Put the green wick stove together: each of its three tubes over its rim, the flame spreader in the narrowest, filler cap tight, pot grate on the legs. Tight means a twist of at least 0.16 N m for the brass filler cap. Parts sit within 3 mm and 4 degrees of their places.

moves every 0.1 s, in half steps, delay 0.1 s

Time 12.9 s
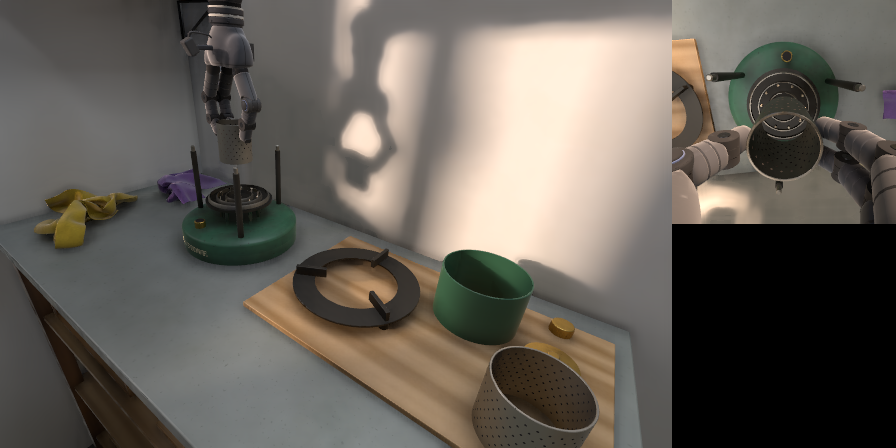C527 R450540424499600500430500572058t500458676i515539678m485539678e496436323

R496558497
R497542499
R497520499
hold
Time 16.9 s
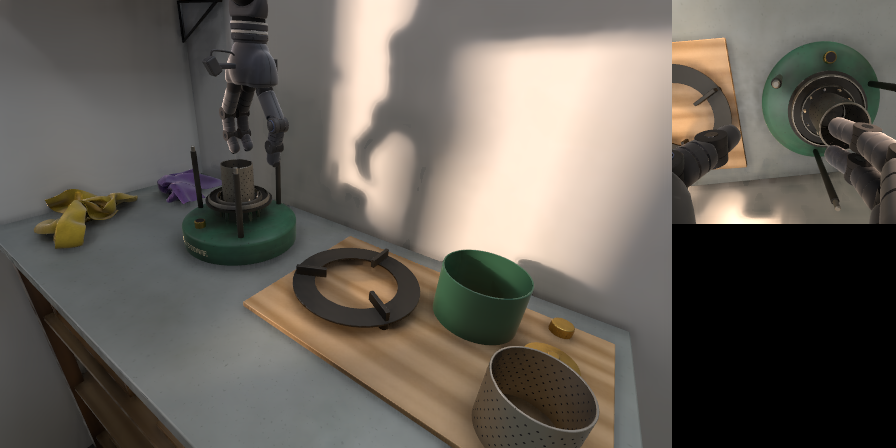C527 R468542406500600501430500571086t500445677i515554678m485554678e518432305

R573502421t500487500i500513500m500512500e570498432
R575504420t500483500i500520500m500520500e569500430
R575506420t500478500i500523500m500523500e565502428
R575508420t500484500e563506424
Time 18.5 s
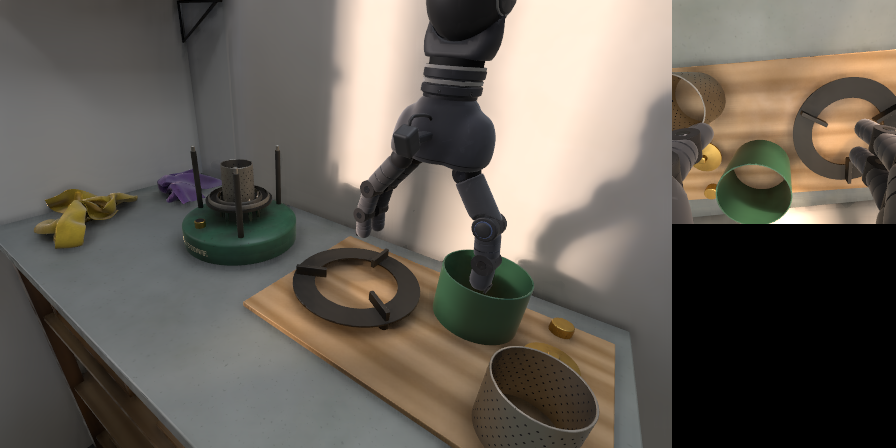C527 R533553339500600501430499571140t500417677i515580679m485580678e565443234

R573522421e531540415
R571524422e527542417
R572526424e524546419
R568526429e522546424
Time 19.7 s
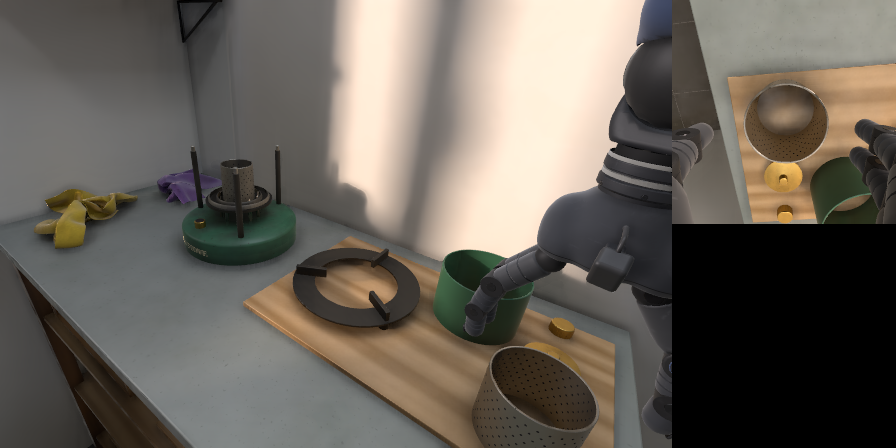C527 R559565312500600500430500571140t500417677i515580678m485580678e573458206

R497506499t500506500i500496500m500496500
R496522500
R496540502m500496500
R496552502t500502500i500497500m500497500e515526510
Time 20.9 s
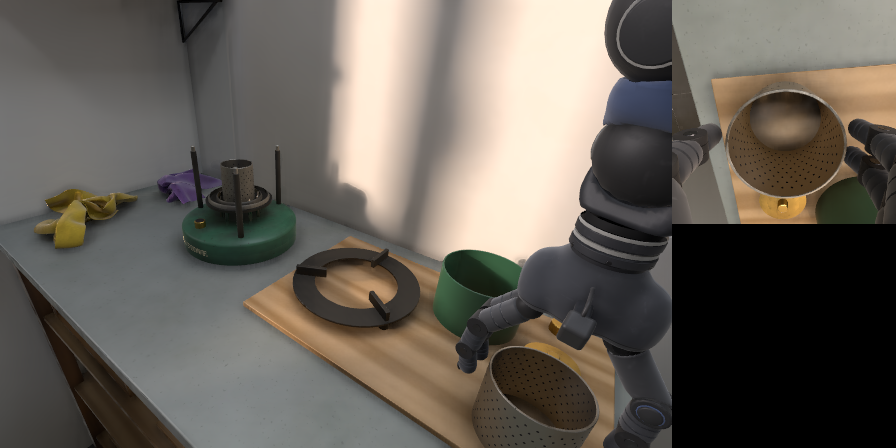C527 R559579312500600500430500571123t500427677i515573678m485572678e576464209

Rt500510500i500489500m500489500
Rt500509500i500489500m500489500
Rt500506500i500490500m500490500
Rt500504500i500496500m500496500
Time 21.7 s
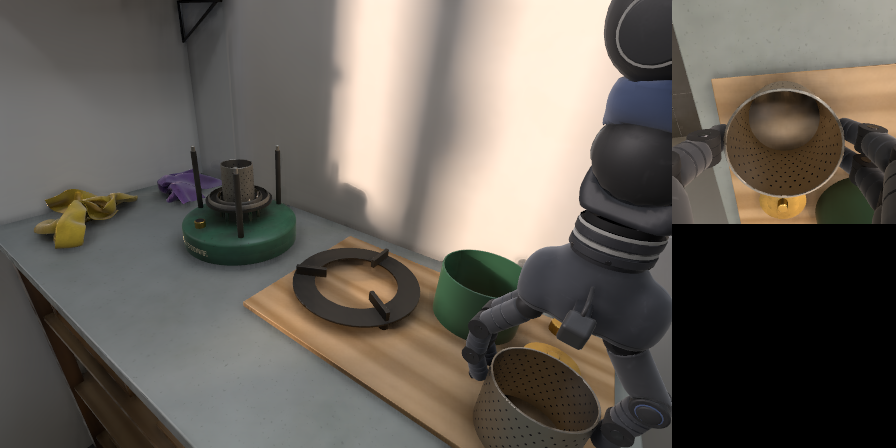C527 R559579312500600500430500571100t500436677i515559678m485559678e576463209

R497494499m500492500
R497486499t500514500i500489500m500489500
R497474499t500514499
R497462499
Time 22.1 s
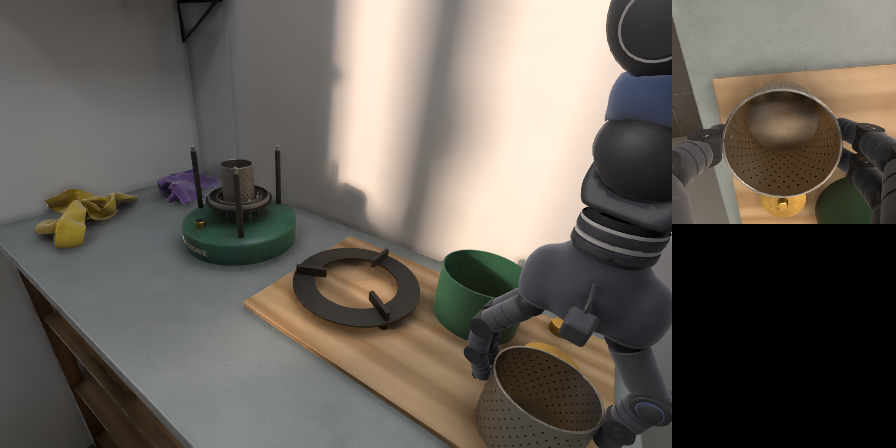C527 R559577312500600500430500571097t500437677i515557678m485557678e576463208

R496456500m500489499
R496458500e491484496
R498470501
hold
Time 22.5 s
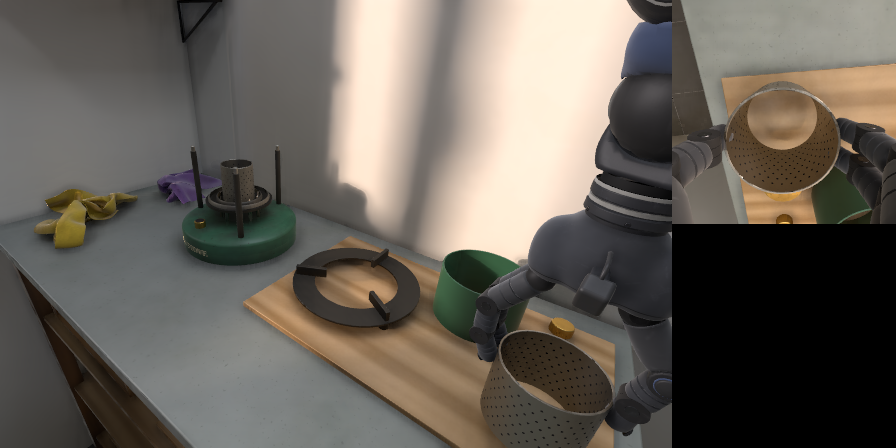C527 R559569312500600500430500571097t500437677i515557678m485556678e574459207

R497496499
hold
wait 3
R497494499
R496494497
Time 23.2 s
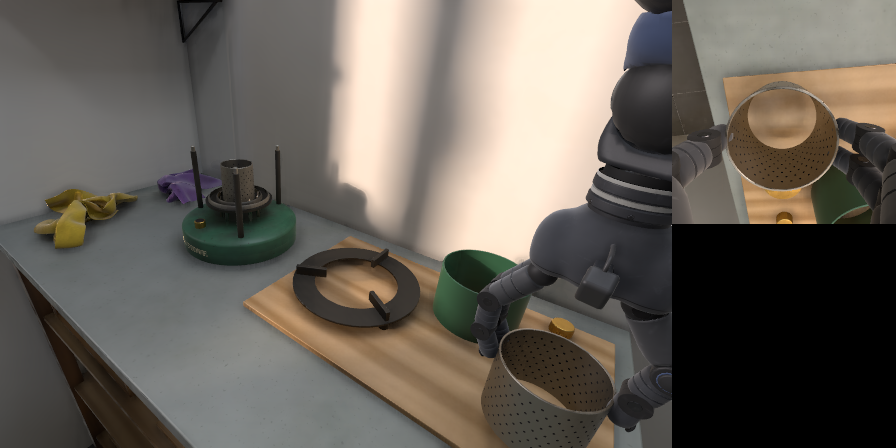C527 R559569312500600500430500571097t500437677i515557678m485556678e574459207

hold
hold
hold
R480484518
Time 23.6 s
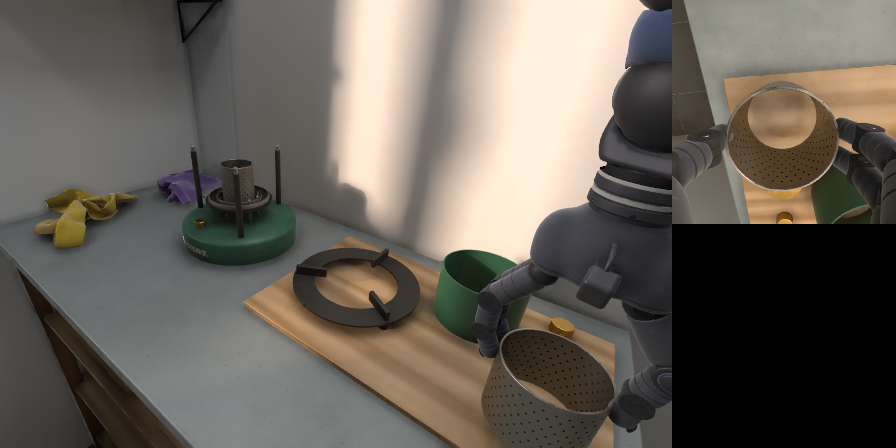C527 R559569312500600500430500571097t500437677i515557678m485556678e574459207

R463470536
R444456556e481458561
R431450565498500501500e477452570
R426446573e472452574
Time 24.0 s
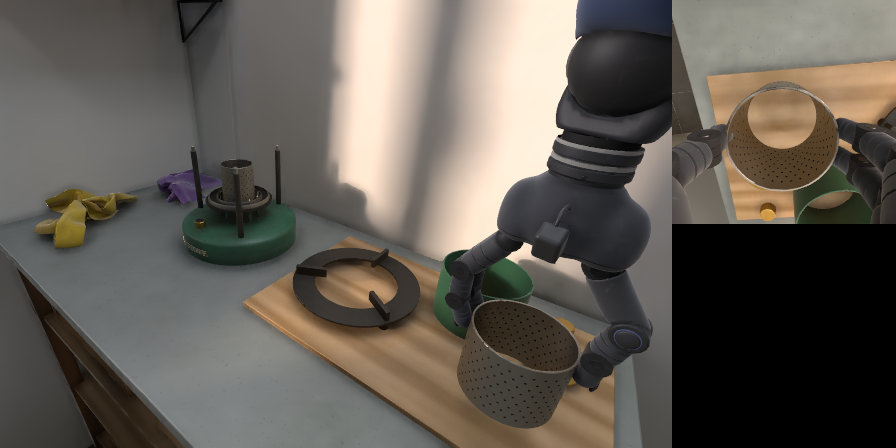C527 R549561322500600499430501572097t500437677i515557678m485556678e570451219

R428448572e471458573
R428450572e470460571
R426450573e469462572
R424450574501500502500e467464573
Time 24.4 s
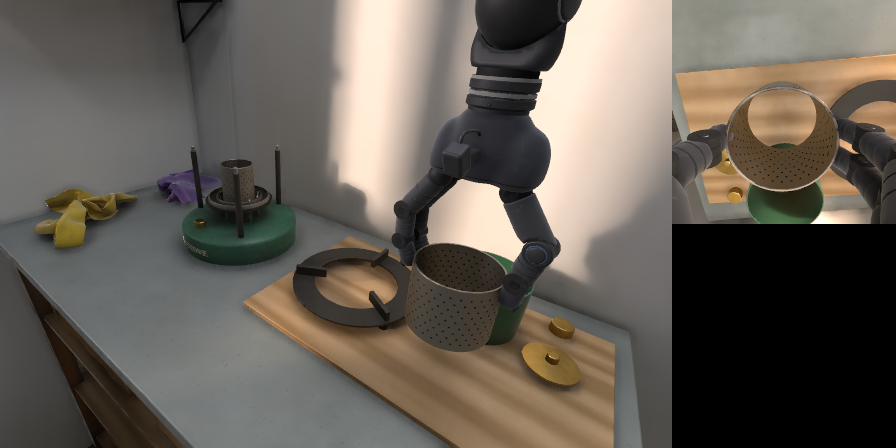C527 R534551338500600499430501572097t500437677i515557678m485556678e563441235

R423452572e466468571
R426454573e464472572
R426456573501500502500e460474572
R425456575e458474573
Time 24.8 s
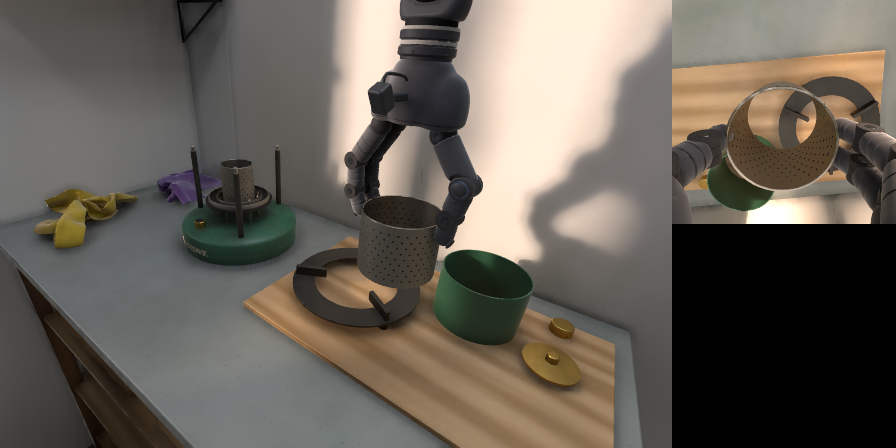C527 R519542353500600499430501572097t500437677i515557678m485556678e554433251

R425456575e455476572
R422456575501500502500e454480573
R422460575e451484573
R422462575e447484574
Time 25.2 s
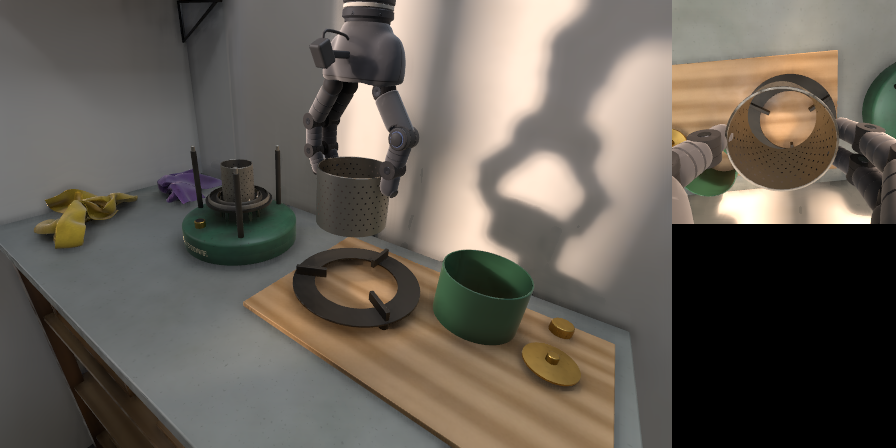C527 R504533369499600499430500572097t500437677i515557678m485556678e542428267

R423464576501500502500e445486574
R421464577e442488573
R421468577e438492575
R421470577e436494574
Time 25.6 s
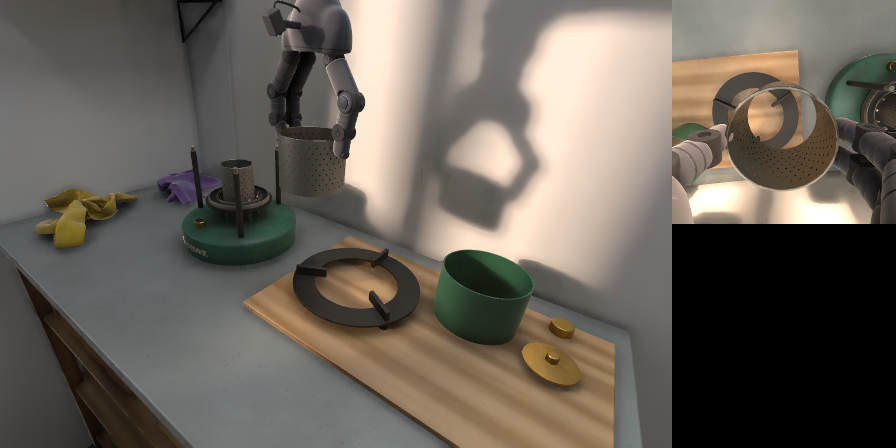C527 R488527385498600499430500572097t500437677i515557678m485556678e529424283

R419474576e431498574
R420478578501500502500e428502573
R420480578e427506574
R420484578e425508575
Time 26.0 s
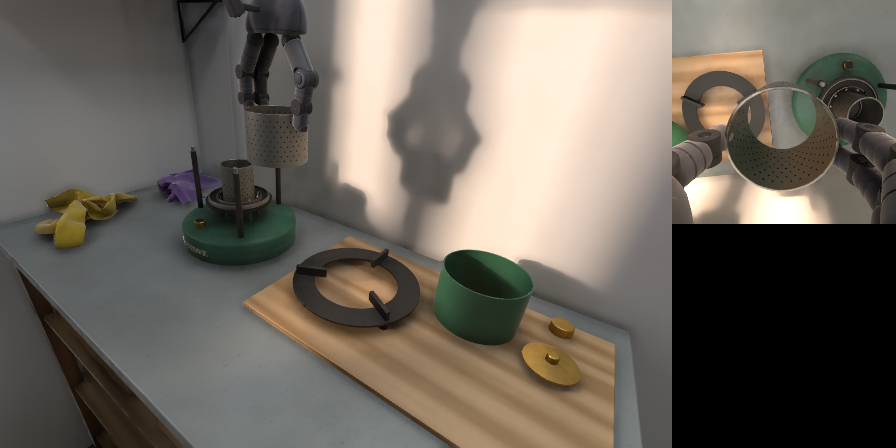C527 R472522402498600498430500572097t500437677i515557678m485556678e513423298

R420492578e422512575
R420498578e420518574
R422504575e420524571
R435508561e436524558
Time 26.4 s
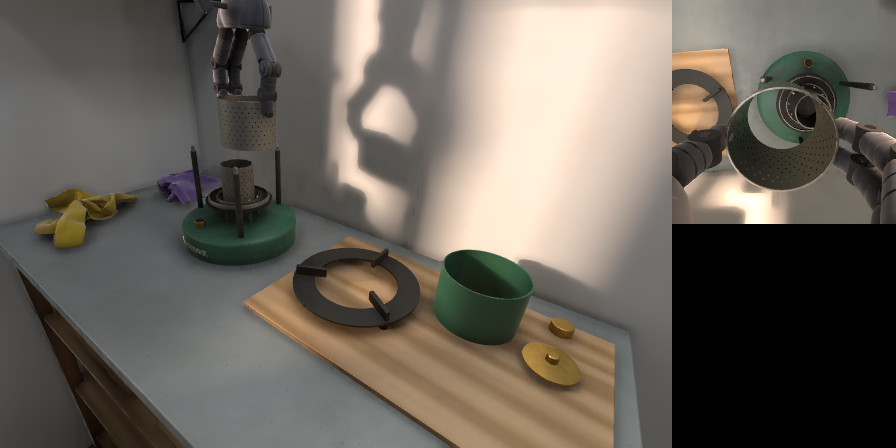C527 R456522419498600498430500572097t500437677i515557678m485556678e495426313

R453510544e455522543
R478506521
hold
hold
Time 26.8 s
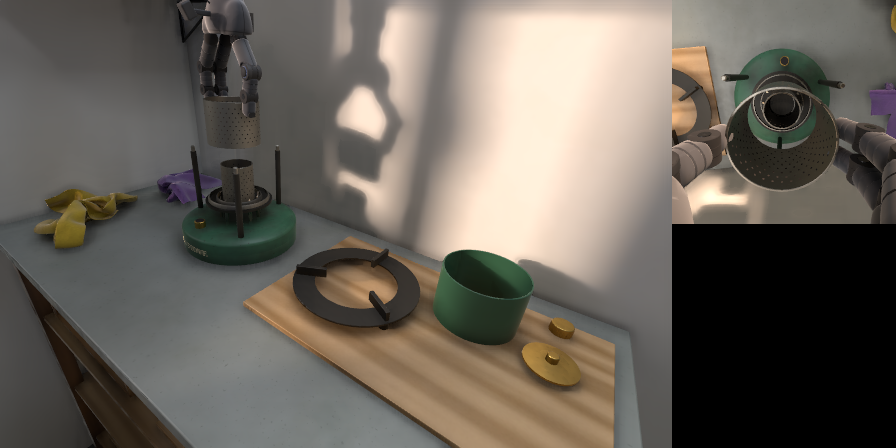C527 R450524425498600499430499572097t500437677i515557678m485556678e489428319

R498496496
R496500497
R495518498
R496536497
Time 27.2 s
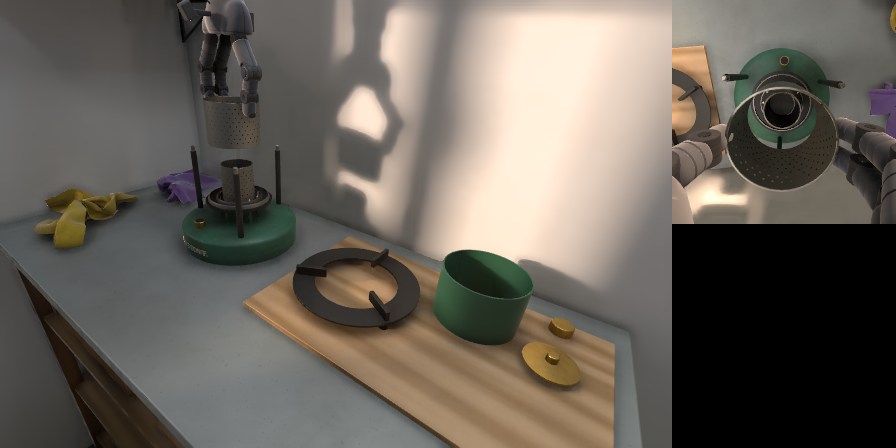C527 R450525424498600499430499572097t500437677i515557678m485556678e490429319

R497556499
R497566499
R496572497503498501500e532536521
R498570496e528534519
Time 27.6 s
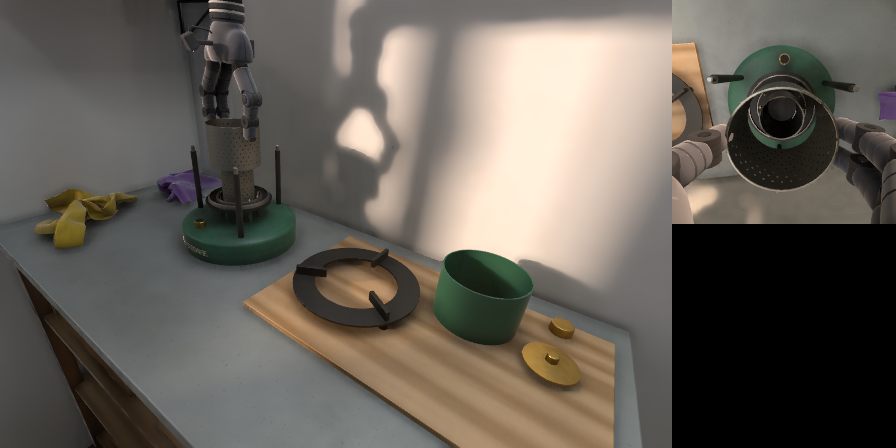C527 R450539425498600499430499572097t500437677i515557678m485556678e496436323

R498558496
R496542497
R496520500
hold
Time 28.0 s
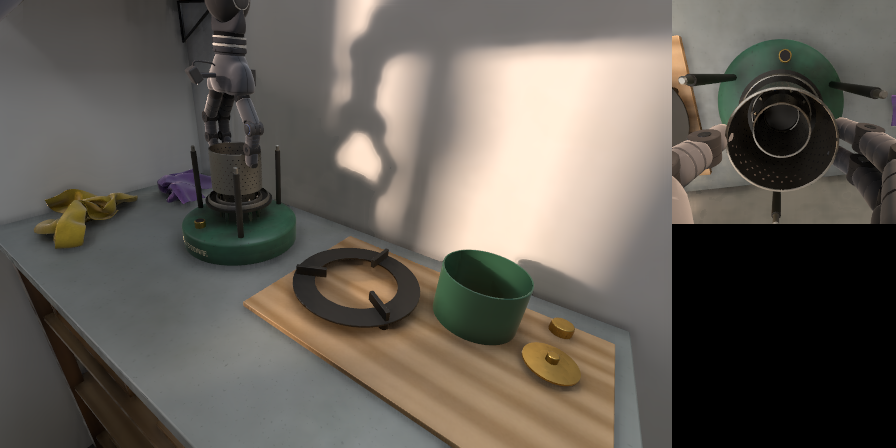C527 R450548424497600500430498571097t500437677i515557678m485556678e500440325

hold
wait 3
R500498500
hold
R499498498
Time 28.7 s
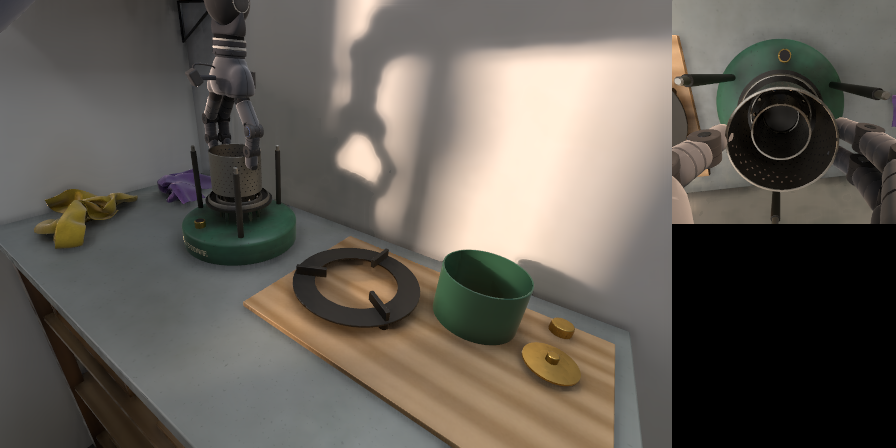C527 R450548424497600500430498571097t500437677i515557678m485556678e500440325

hold
hold
R497508499501500497500
R497520499500500496500
R497528499
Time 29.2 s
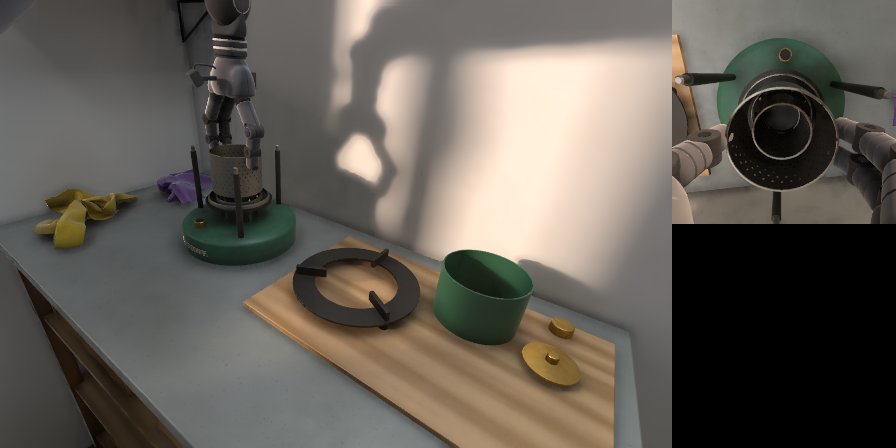C527 R450550424498600500430499571097t500437677i515557678m485556678e500441326

R497524499
R497514499
Rt500510500i500492499m500492500
R496500497t500503500i500497500m500498500
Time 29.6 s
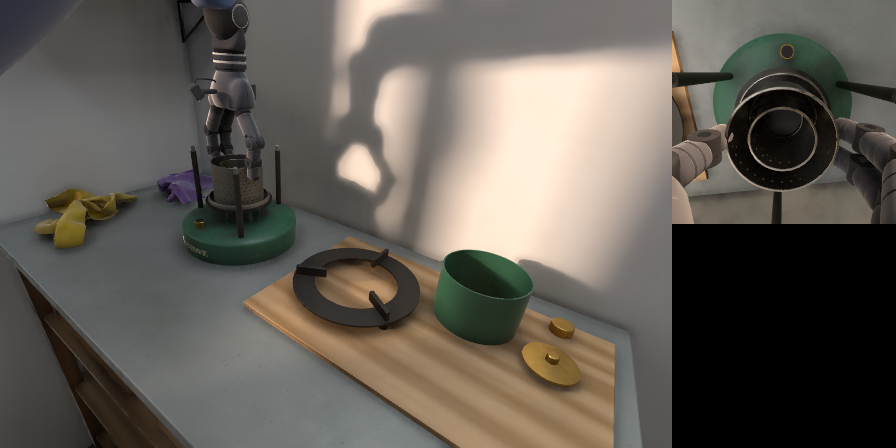C527 R450554424499600500430499571097t500437677i515557678m485556678e500443327

Rt500499500i500501500m500501500
Rt500498500i500503500m500502500
Rt500497500i500504500m500504500
Rt500496500i500505500m500504500
Rt500490500i500512500m500513500
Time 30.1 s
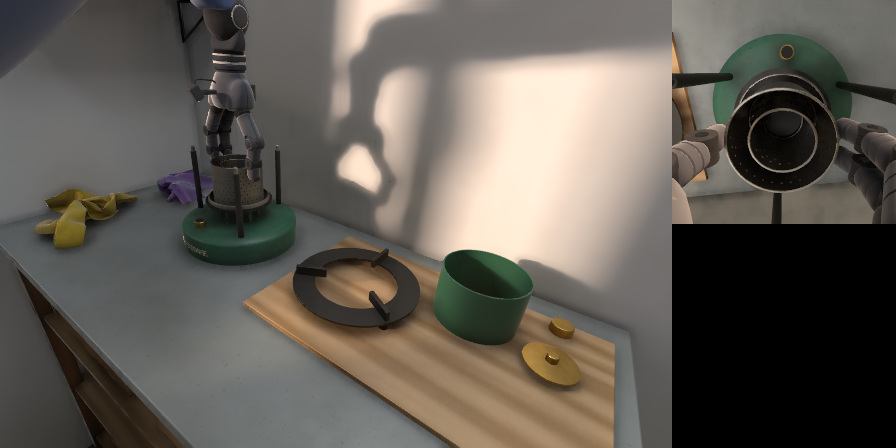C527 R450554424499600500430499571104t500433676i515560678m485560678e500443327

Ri500512500m500513500
hold
Rt500498500
Ri500502500
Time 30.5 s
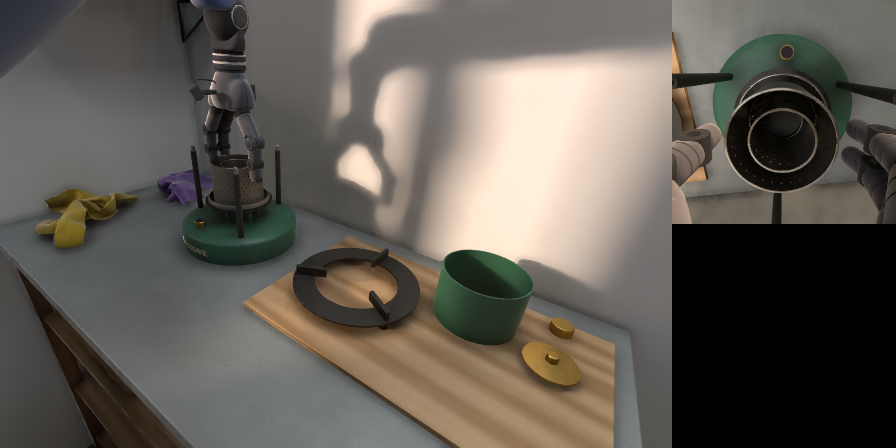C527 R450554424499600500430499571124t500425677i515572678m485572678e500443327

hold
hold
Rt500501500
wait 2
R497480499
R499460498
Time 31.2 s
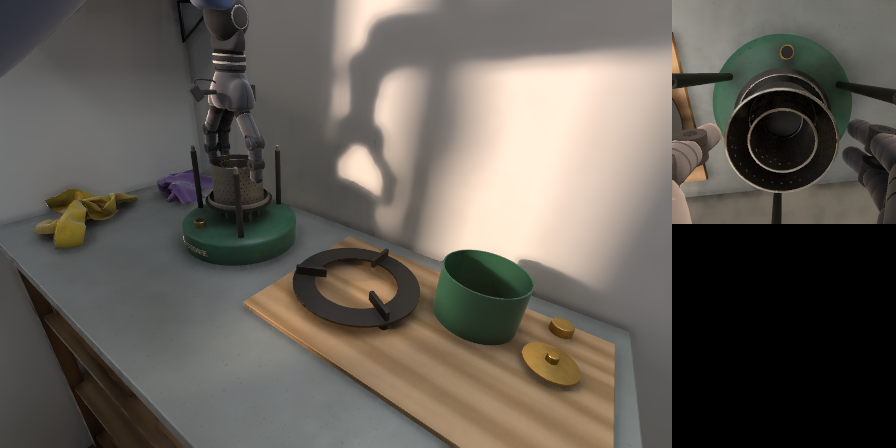C527 R450554424499600500430500571124t500426676i515573678m485572678e500443327

R506446494e490472482
R518446488
R546454472
R574470460
